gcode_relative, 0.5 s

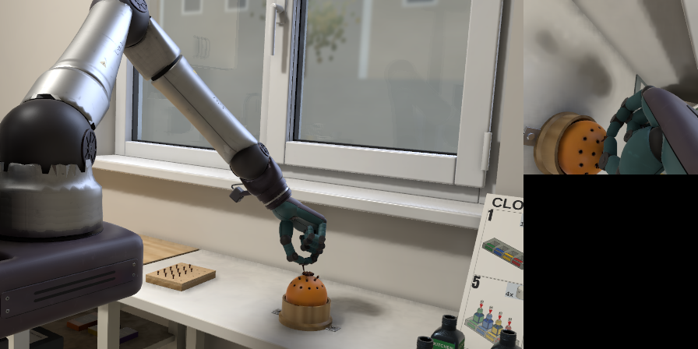R 580 -88 102, -25 -37 -89, 92 -39 -10, 0, tips 18 38 106, 19 52 108, 7 44 64, -10 43 57, -21 41 52. Base. Camera -366 -612 410, 82 56 -12, 56 -82 5

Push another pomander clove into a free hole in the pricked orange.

G91 G1 X-1.1 Y-2.2 Z-7.9 A0.4 B-0.2 C0.0 S0.0
